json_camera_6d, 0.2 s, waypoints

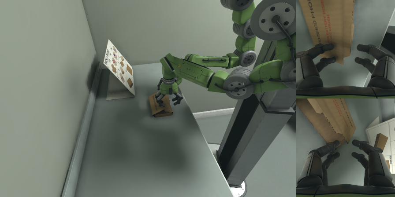R 94 -55 1009, -64 65 42, -74 -67 -9, 30, tips 19 -22 146, 18 24 147, -18 24 146, -18 -24 147. L 116 32 887, 7 78 62, 99 -13 6, 50, tips 18 32 130, 18 -34 132, -18 -31 130, -18 32 130. Base. Camera 643, -5 -78 -63
{"right": {"position": [0.094, -0.055, 1.009], "rotation": [-0.226, 0.363, -0.904, -0.735, -0.672, -0.086], "gripper": 0.030, "thumb": [0.019, -0.022, 0.146], "index": [0.018, 0.024, 0.147], "middle": [-0.018, 0.024, 0.146], "ring": [-0.018, -0.024, 0.147]}, "left": {"position": [0.116, 0.032, 0.887], "rotation": [-0.126, -0.610, 0.782, 0.990, -0.132, 0.057], "gripper": 0.050, "thumb": [0.018, 0.032, 0.130], "index": [0.018, -0.034, 0.132], "middle": [-0.018, -0.031, 0.130], "ring": [-0.018, 0.032, 0.130]}, "base": [0.000, 0.000, 0.000]}

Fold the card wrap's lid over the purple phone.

{"right": {"position": [0.095, -0.053, 1.012], "rotation": [-0.227, 0.369, -0.901, -0.736, -0.670, -0.090], "gripper": 0.039, "thumb": [0.018, -0.031, 0.148], "index": [0.018, 0.024, 0.147], "middle": [-0.018, 0.024, 0.147], "ring": [-0.018, -0.024, 0.147]}, "left": {"position": [0.118, 0.034, 0.889], "rotation": [-0.126, -0.612, 0.781, 0.989, -0.135, 0.054], "gripper": 0.050, "thumb": [0.018, 0.032, 0.130], "index": [0.018, -0.034, 0.132], "middle": [-0.018, -0.031, 0.130], "ring": [-0.018, 0.031, 0.130]}, "base": [0.000, 0.000, 0.000]}
